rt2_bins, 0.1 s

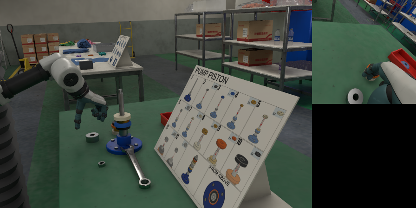R 398 -186 875, -9 17 -98, 88 47 0, 84, tips 15 -3 124, 23 95 125, 6 97 125, -10 40 66, -21 39 60. Base. Camera 241 -1144 1209, 38 88 -29, 91 -40 -4

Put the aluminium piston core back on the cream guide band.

0 128 128 124 128 128 128 75 128 128 128 128 128 128 128 128 128 128 128 128 128 128 128 128 128 128
